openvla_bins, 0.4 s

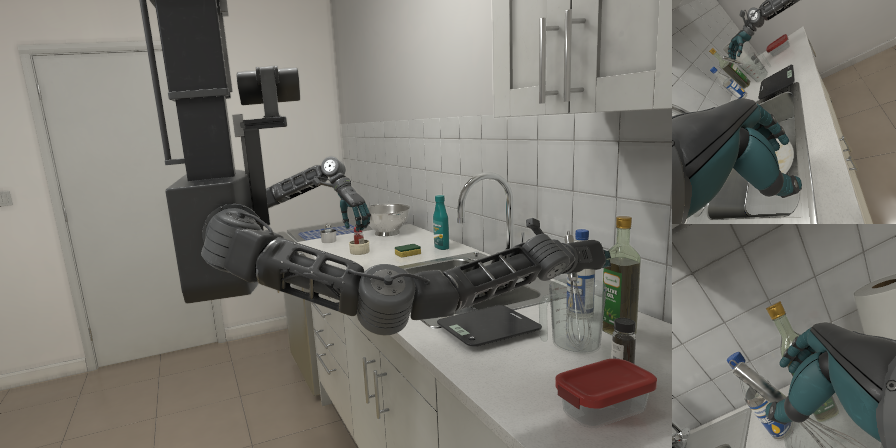R 568 79 1118, 26 24 94, 96 -20 -22, 52, tips 15 13 124, 21 80 125, 4 80 125, -12 81 122. L 59 7 1632, 9 97 21, -60 -12 79, 47, tips 15 -16 125, 21 -78 126, 3 -78 126, -12 -78 122. Base. Camera 569, -9 -97 -21

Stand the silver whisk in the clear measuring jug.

114 98 79 128 128 128 139 128 128 128 128 128 128 128 128 128 128 128 128 128 128 128 128 128 128 125 128 128 128 128 128 128 128 128 128 128 128 128 128 128 128
